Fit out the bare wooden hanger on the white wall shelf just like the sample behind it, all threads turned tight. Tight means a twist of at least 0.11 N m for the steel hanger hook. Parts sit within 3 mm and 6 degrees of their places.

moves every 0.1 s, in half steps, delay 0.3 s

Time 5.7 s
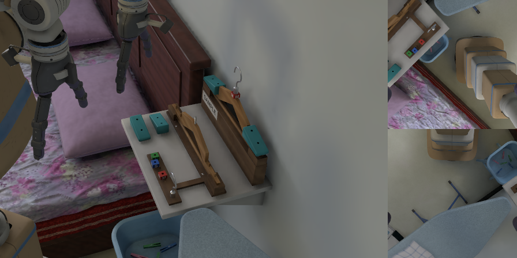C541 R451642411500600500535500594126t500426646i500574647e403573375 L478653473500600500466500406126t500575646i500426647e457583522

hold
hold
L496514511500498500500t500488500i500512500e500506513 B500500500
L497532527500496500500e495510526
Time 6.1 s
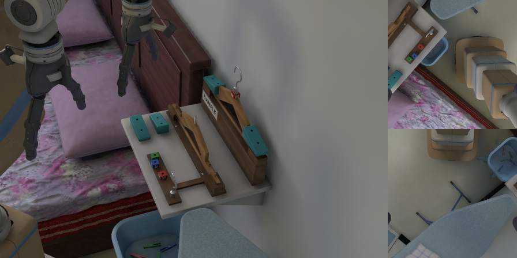C541 R449642410500600500539500592126t500426646i500574647e400573376 L480653470500600500461500408126t500575646i500426647e462583521

L500552542500486500500t500489500i500511500e495516540
L501568553500472500500t500493499i500510499e502532549
L501578559500458500500t500494500i500511500e511548554
L500580561501448498500t500494500i500511500
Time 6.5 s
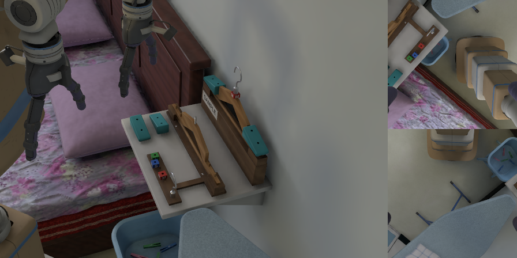C541 R449642410500600500539500592126t500426646i500574647e400573377 L480656473499600500462500407114t500565647i500435647e461584524

L500580561501442498500t500494500i500512500
L499578559501440498500t500493500i500505500
L498580561500438500500t500493500i500505500
L500578563500440500500t500492500i500503500
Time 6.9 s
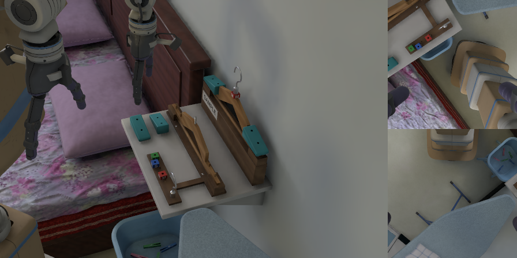C541 R450642410500600500539500592126t500426646i500574647e400573377 L481673486499600500491500400094t500557646i500447647e463593536

L501578566503440499500t500501500i500507500
L501578566503438499500t500490500i500523497
L501576566503440499500t500498500i500500499
L503576566501440498500t500499500i500499500
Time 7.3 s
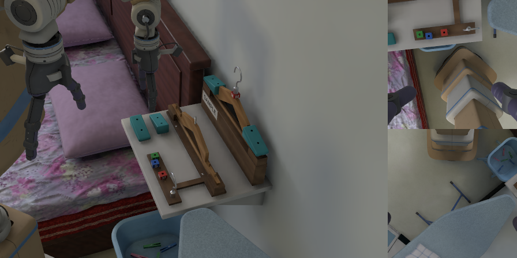C541 R449642410500600500539500592126t500426646i500574647e400573377 L482691499499600499535499406078t500549646i500454647e463609547

L504574569501440498500t500502500i500488501
L503572571503440499500
L503572573503440499500
L503568573503440499500e461540523
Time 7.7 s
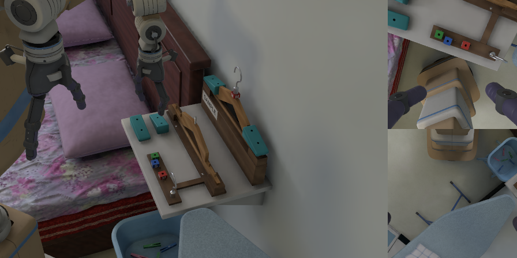C541 R450642410500600500539500592126t500426646i500574647e400573376 L483711516499600499577500436069t500546646i500461646e455630559

L504564575503440497500e466522518
Re504502506 L504562582503438497500e477500511
L505562584501438498500e487496508
L508564583501440498500e499498502
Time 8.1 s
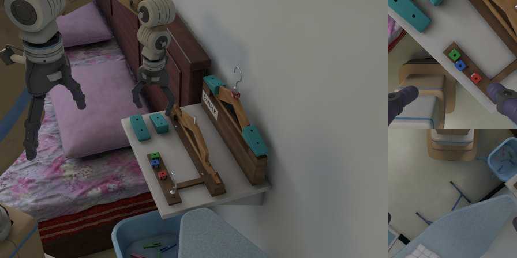C541 R449642410500600500539500592126t500426646i500574647e400573376 L483725530499600499596501471073t500546646i500456647e448638563

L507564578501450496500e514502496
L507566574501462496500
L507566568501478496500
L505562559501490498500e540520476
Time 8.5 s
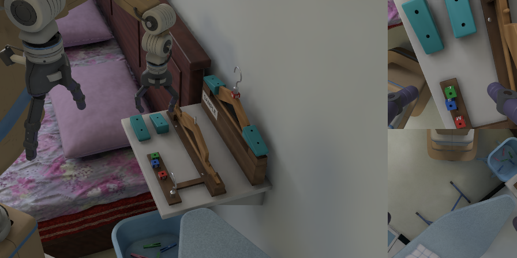C541 R449642410500600500539500592126t500426646i500574647e400573376 L484740548498600500599502517074t500546646i500456647e445638565

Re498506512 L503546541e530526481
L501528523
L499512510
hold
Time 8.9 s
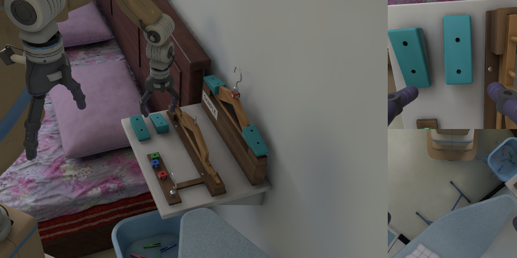C541 R450642410500600500539500592126t500426646i500574647e400574376 L486755563499600500593501536074t500546646i500456647e452641561

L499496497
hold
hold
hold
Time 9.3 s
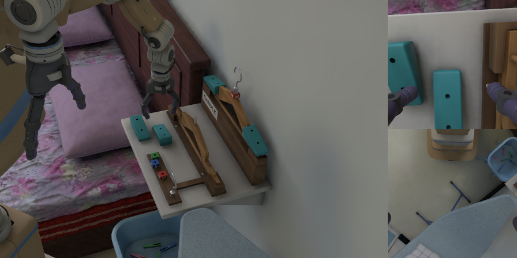C541 R449642410500600500539500592126t500426646i500574647e400574377 L486760566499600500593501536074t500546646i500456647e454643559

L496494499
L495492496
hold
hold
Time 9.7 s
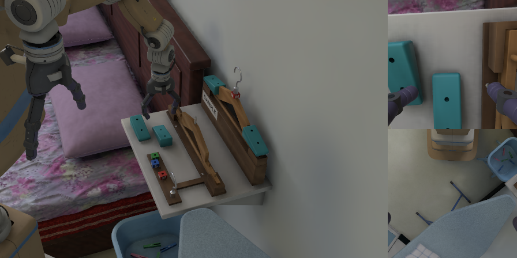C541 R450642410500600500539500592126t500426646i500574647e400574377 L486760566499600500593500536074t500546646i500456647e454643559

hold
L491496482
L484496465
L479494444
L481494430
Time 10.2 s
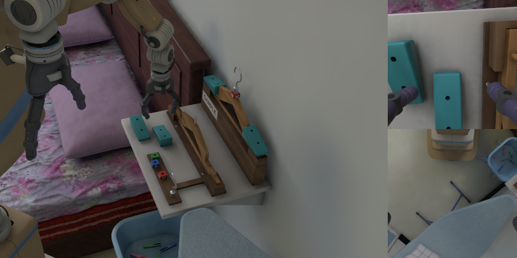C541 R449642410500600500539500592126t500426646i500574647e400574377 L486759566500600500593500536074t500546646i500456647e453643560

L502494433
L524494449
L534494475
L530496498
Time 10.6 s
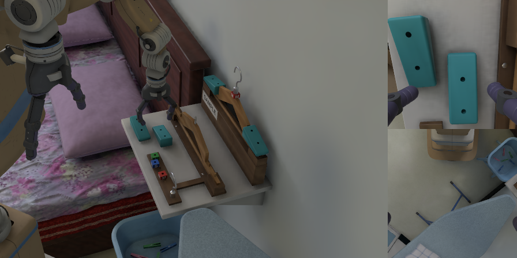C541 R449642410500600500539500592126t500426646i500574647e400574377 L483759555500600500593500536074t500546646i500456647e452642561

L516496503499502497500
L502496501
hold
hold
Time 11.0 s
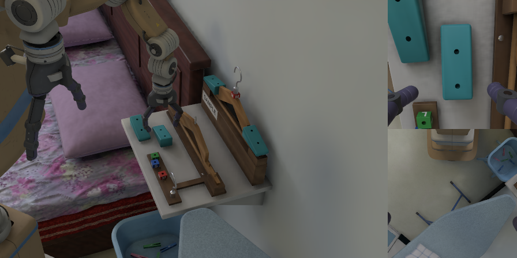C541 R450642410500600500539500592126t500426646i500574647e400574377 L489759549499600500593500536074t500546646i500456647e457643557

L498508499t500495500i500505500
L498520499
L496530501i500505500
L496532501t500495500i500505500
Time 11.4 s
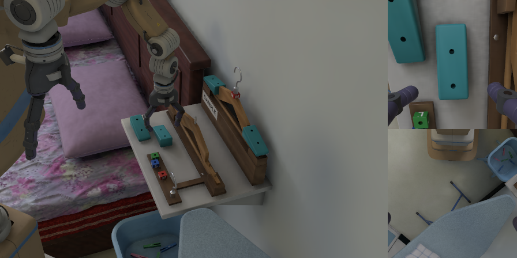C541 R449642410500600500539500592126t500426646i500574647e400574377 L490758549500600500594500535074t500546646i500456647e457643557

L496532499t500495500i500505500
L498528499t500495500i500505500
L496522499t500495500i500505500
L496512499t500495500i500505500
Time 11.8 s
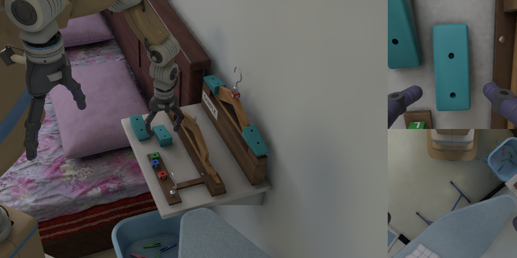C541 R450642410500600500539500592126t500426646i500574647e400574377 L490765550500600500594500535063t500540646i500461647e460647554

L499504497t500495500i500505500
Lt500494500i500505500
Lt500494500i500505500
Lt500494500i500505500
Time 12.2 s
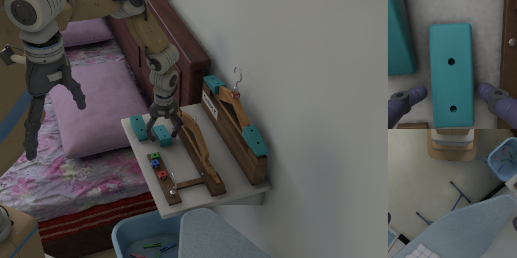C541 R450642410500600500539500592126t500426646i500574647e400574377 L490770550500600500594500535051t500534646i500466647e462651552

Lt500494500i500505500
Lt500494498i500508498
L496492501t500483494i500526491
L494478500t500472488i500541481
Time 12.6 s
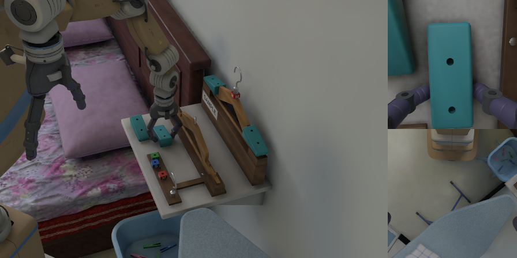C541 R450642410500600500539500592126t500426646i500574647e400574377 L490771549500600500594500535040t500528647i500471647e462651551

L489460502t500470486i500544477
L477446518502498501500t500469486i500545477
L467440535
L466448558
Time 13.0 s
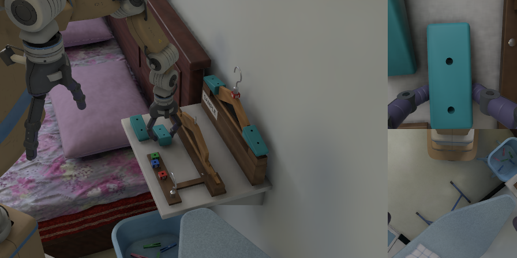C541 R450642410500600500539500592126t500426646i500574647e400574377 L490769550501600500594500535036t500525646i500473646e462650553

L475462574
L512476572499498502500
L552484560
L575490540500498500500
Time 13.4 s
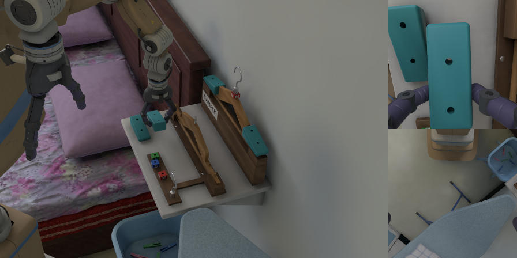C541 R449642410500600500539500592126t500426646i500574647e400574377 L484758557501600501593499536035t500524646i500473646e452642561

L575494523
L555494512
L533494507
L516496503
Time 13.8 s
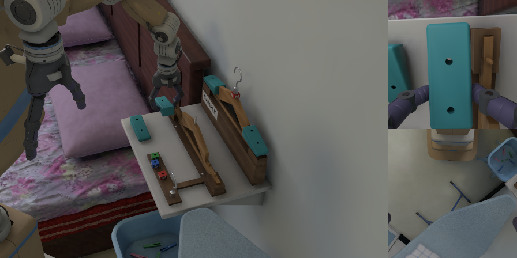C541 R450642410500600500539500592126t500426646i500574647e400574377 L493755571500600499593501537035t500524646i500473646e456644558

hold
hold
hold
hold
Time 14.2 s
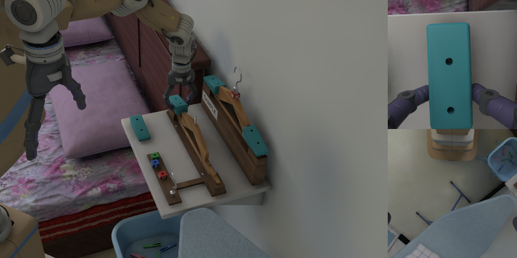C541 R449642410500600500539500592126t500426646i500574647e400574376 L502755573500600500593500537035t500524646i500473646e463648552

L497498495
L499500491
L499504491
L497506495
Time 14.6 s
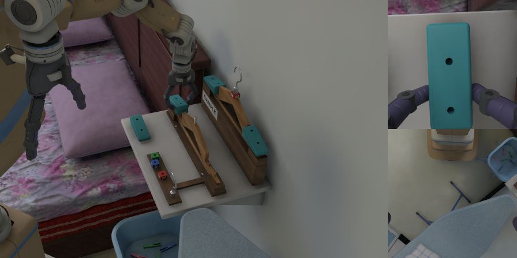C541 R450642410500600500539500592126t500426646i500574647e400574377 L502755573500600500593500537035t500524646i500473646e463648552

L496506499
L496506499
L497506497
L497506497
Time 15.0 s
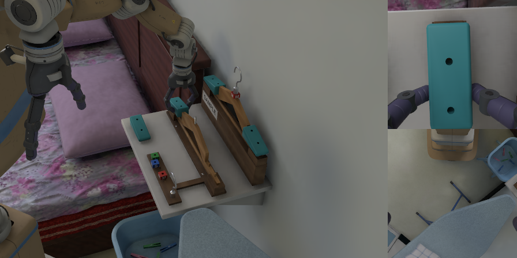C541 R450642410500600500539500592126t500426646i500574647e400574377 L503757572500600500593500537035t500524646i500473646e464649551

L497506497
L496506499
L496502499
L496496499
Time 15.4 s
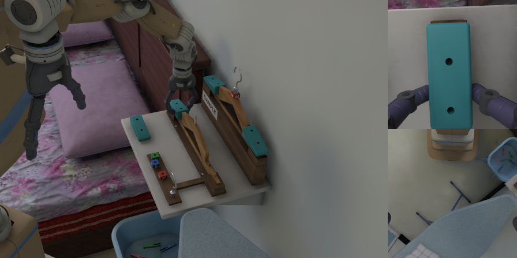C541 R450642410500600500539500592126t500426646i500574647e400574377 L503760572500600500593500537035t500524646i500473646e464651549

L496496499
hold
hold
hold
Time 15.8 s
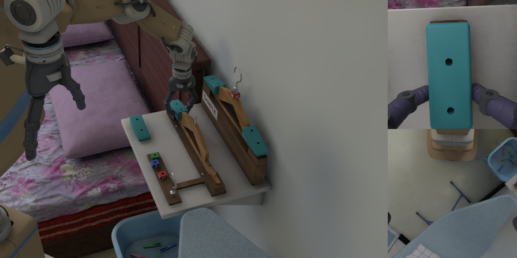C541 R449642410500600500539500592126t500426646i500574647e400574377 L503760572500600500593500537035t500524645i500473646e465652549

hold
Lt500473488i500541480
Lt500487496i500520494
Lt500501500i500500501
Lt500503500i500498500
Lt500504500i500496500
L497496497t500514500i500488500
Lt500520500i500481500
Lt500515500i500487500
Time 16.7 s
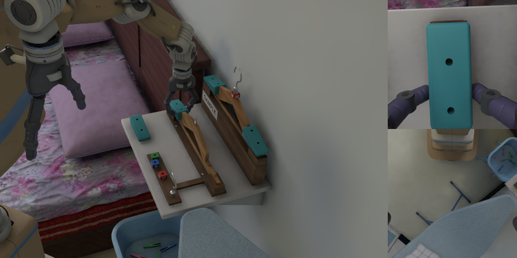C541 R449642410500600500539500592126t500426646i500574647e400574377 L503760572500600500593500537039t500527646i500471647e465652549

Lt500507500
Li500499500
hold
L496484499
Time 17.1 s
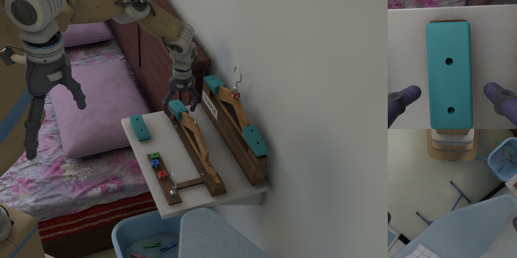C541 R450642410500600500539500592126t500426646i500574647e400574377 L503760572500600500593500537072t500544646i500456647e465652549

L494466498
L482448496500498500500
L463438490
L437456481
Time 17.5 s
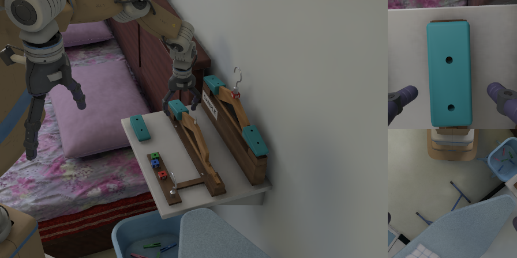C541 R450642410500600500539500592126t500426646i500574647e400574377 L503759572500600500593500537074t500545646i500455647e464651549

L415486476500498500500
L410506474
L406514472499498502500
L412520472499498502500
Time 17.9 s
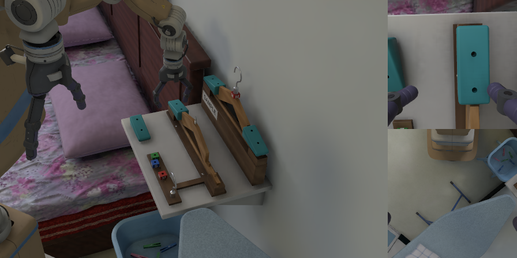C541 R449642410500600500539500592126t500426646i500574647e400574377 L494749569501600500592499538074t500545646i500455647e455642559

L420526475498498499500
L444526483498498499500
L469524492
L487516496
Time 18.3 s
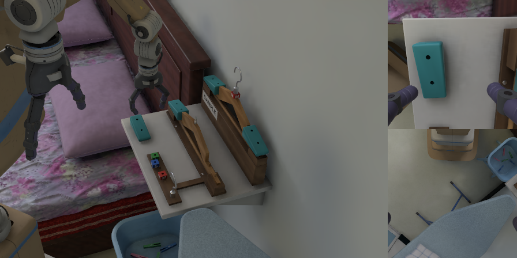C541 R449642410500600500539500592126t500426646i500574647e400574377 L475754564500600501592499540074t500545646i500455647e443638565

L494506498
hold
hold
L496506499t500497500i500502500
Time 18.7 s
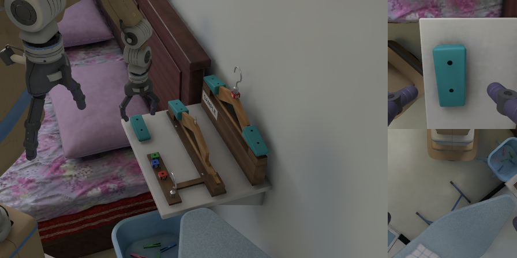C541 R450642410500600500539500592126t500426646i500574647e400574377 L469759562500600500592500540074t500545646i500455647e443639565

L496518499t500495500i500505500
L498528499t500495500
L498530499t500495500i500505500
L499530497t500495500i500505500
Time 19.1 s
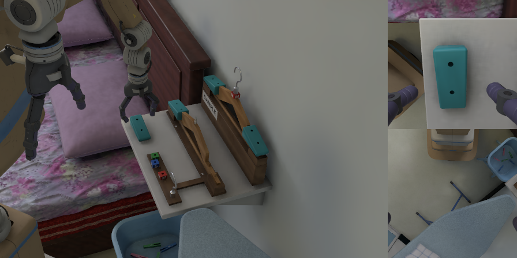C541 R449642410500600500539500592126t500426646i500574647e400574377 L469760562500600500591500540072t500544646i500456647e443639565

L496528499t500495500i500505500
L496522499t500495500i500505500e510522489
L496514499t500495500i500505500e506518494
Lt500495500i500505500
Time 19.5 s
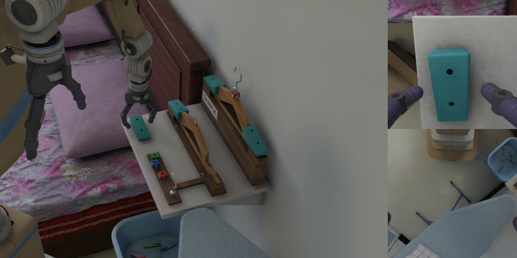C541 R450642410500600500539500592126t500426646i500574647e400574377 L469768562500600500592500540060t500538646i500461647e449643562

Lt500495500i500505500
Lt500495500i500505500
Lt500495500i500506500
Lt500495500i500506500
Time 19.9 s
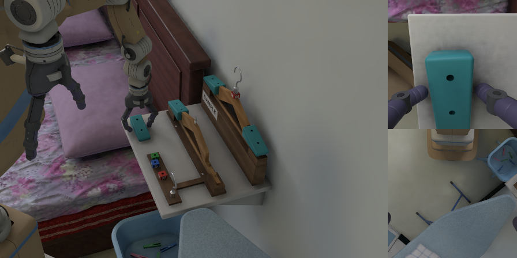C541 R449642410500600500539500592126t500426646i500574647e400574377 L469771562500600500592500540049t500532646i500467647e451647561

Lt500495500i500506500
L498494499t500493498i500511497
L499476497t500482493i500528489
L505456491t500471487i500542478
L527446469t500470486i500544477
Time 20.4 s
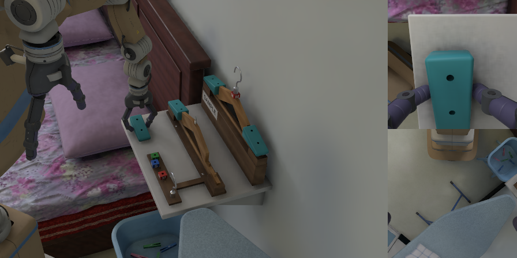C541 R449642410500600500539500592126t500426646i500574647e400574377 L469771562500600500592500540039t500527646i500471647e451646561

L551450448t500469486i500544477
L568466430
L572482423500502500500
L574488413
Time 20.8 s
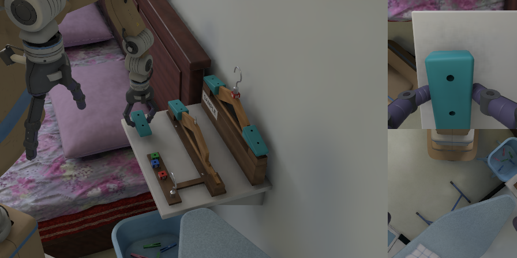C541 R449642410500600500539500592126t500426646i500574647e400574377 L472764559500600500592500540035t500525645i500473646e448642563

L565490408500502500500
L554488402
L542488400
L538488395500502500500e558512440
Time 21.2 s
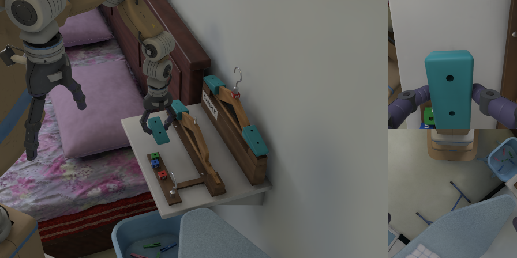C541 R450642410500600500539500592126t500426646i500574647e400574377 L487759543500600500592500540035t500525645i500473646e456645558

L535488391
L534486393
L538486399500502500500
L560488423
